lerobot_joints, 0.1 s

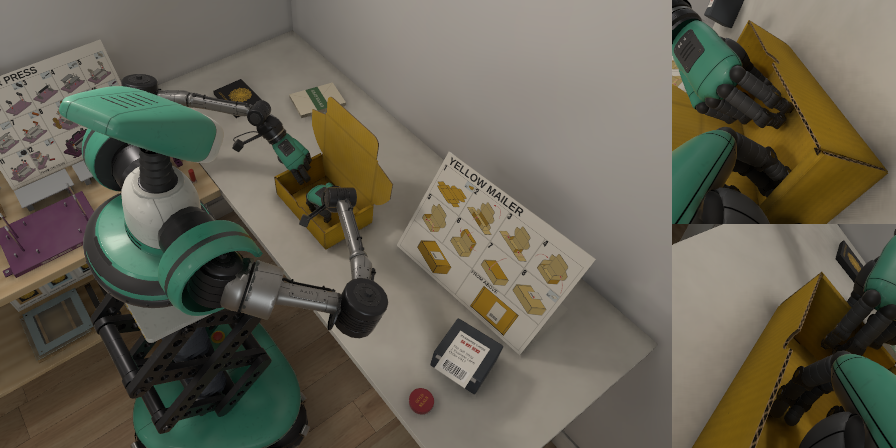R joints 74 43 -84 109 82 -47 -33, 440 -4 818, 16 3 -99, -1 100 3, 25, tips 14 29 123, 23 68 124, 6 70 125, -10 40 65, -22 39 58. L joints 61 65 -66 116 88 -48 -54, 461 140 840, 31 -1 -95, -1 100 -1, 17, tips 15 -30 123, 23 -63 125, 6 -62 125, -10 -42 58, -22 -41 53. Torso joints 222. Base. Camera -102 -839 2061, 35 50 -79, 81 -58 -1
{"right_j1.pos": 74.4, "right_j2.pos": 43.0, "right_j3.pos": -84.1, "right_j4.pos": 108.7, "right_j5.pos": 81.6, "right_j6.pos": -47.4, "right_j7.pos": -32.7, "right_grip.pos": 26, "right_thumb_x.pos": 14.2, "right_thumb_y.pos": 28.8, "right_thumb_z.pos": 123.3, "right_index_x.pos": 23.5, "right_index_y.pos": 67.6, "right_index_z.pos": 124.3, "right_middle_x.pos": 6.4, "right_middle_y.pos": 70.2, "right_middle_z.pos": 125.0, "right_ring_x.pos": -9.8, "right_ring_y.pos": 40.4, "right_ring_z.pos": 64.6, "right_little_x.pos": -21.7, "right_little_y.pos": 39.3, "right_little_z.pos": 58.4, "left_j1.pos": 60.6, "left_j2.pos": 64.6, "left_j3.pos": -66.1, "left_j4.pos": 116.1, "left_j5.pos": 87.6, "left_j6.pos": -48.4, "left_j7.pos": -53.5, "left_grip.pos": 18, "left_thumb_x.pos": 15.1, "left_thumb_y.pos": -30.0, "left_thumb_z.pos": 123.1, "left_index_x.pos": 23.3, "left_index_y.pos": -62.8, "left_index_z.pos": 125.1, "left_middle_x.pos": 6.1, "left_middle_y.pos": -61.8, "left_middle_z.pos": 125.1, "left_ring_x.pos": -9.9, "left_ring_y.pos": -42.1, "left_ring_z.pos": 58.4, "left_little_x.pos": -21.7, "left_little_y.pos": -40.8, "left_little_z.pos": 52.9, "t1.pos": 221.6, "forward.pos": 0.0, "left.pos": 0.0, "turn_left.pos": 0.0}

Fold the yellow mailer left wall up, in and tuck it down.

{"right_j1.pos": 73.7, "right_j2.pos": 42.6, "right_j3.pos": -84.8, "right_j4.pos": 107.5, "right_j5.pos": 81.0, "right_j6.pos": -47.1, "right_j7.pos": -33.2, "right_grip.pos": 32, "right_thumb_x.pos": 15.4, "right_thumb_y.pos": 24.3, "right_thumb_z.pos": 124.5, "right_index_x.pos": 23.7, "right_index_y.pos": 70.0, "right_index_z.pos": 125.3, "right_middle_x.pos": 6.3, "right_middle_y.pos": 70.2, "right_middle_z.pos": 125.0, "right_ring_x.pos": -9.7, "right_ring_y.pos": 40.4, "right_ring_z.pos": 64.2, "right_little_x.pos": -21.5, "right_little_y.pos": 39.3, "right_little_z.pos": 58.5, "left_j1.pos": 60.7, "left_j2.pos": 64.7, "left_j3.pos": -65.9, "left_j4.pos": 115.6, "left_j5.pos": 87.9, "left_j6.pos": -48.9, "left_j7.pos": -54.0, "left_grip.pos": 2, "left_thumb_x.pos": 17.1, "left_thumb_y.pos": -50.0, "left_thumb_z.pos": 116.1, "left_index_x.pos": 21.3, "left_index_y.pos": -49.8, "left_index_z.pos": 120.1, "left_middle_x.pos": 5.2, "left_middle_y.pos": -47.8, "left_middle_z.pos": 118.1, "left_ring_x.pos": -10.3, "left_ring_y.pos": -42.8, "left_ring_z.pos": 57.8, "left_little_x.pos": -20.9, "left_little_y.pos": -40.9, "left_little_z.pos": 52.3, "t1.pos": 220.8, "forward.pos": 0.1, "left.pos": 0.0, "turn_left.pos": 0.0}
